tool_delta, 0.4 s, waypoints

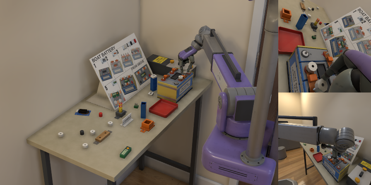R 257 1099 2130, 0 100 0, -97 0 -23, 2, tips 15 31 121, 16 65 122, 7 33 70, -8 28 64, -17 31 56. Base. Camera 1245, 0 50 86, 100 0 0

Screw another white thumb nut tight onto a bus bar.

R499500504500500500498t502512496i501489497m500499501r500500499l500500501 B500500500
